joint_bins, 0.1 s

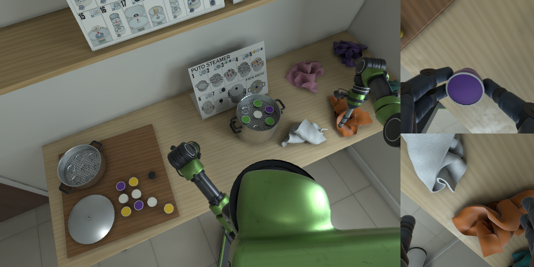R joints -4 58 21 3 -115 4, 695 -172 181, 7 0 -100, 100 0 7, 126, tips 0 -75 146, 12 74 147, -12 74 147. L joints 53 -11 122 30 -93 123, 305 454 156, -11 2 -99, 98 -16 -11, 34, tips 0 25 145, 12 -25 146, -12 -26 146. Torso joints 733. Base. Camera 13 306 1131, 41 13 -90, 21 -98 -5

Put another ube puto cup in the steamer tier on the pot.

128 128 128 128 128 128 255 128 128 128 128 128 128 128 128 128 114 133 126 125 130 136 38 128 128 128 128 128 128 128 128 128 128 128 128 128
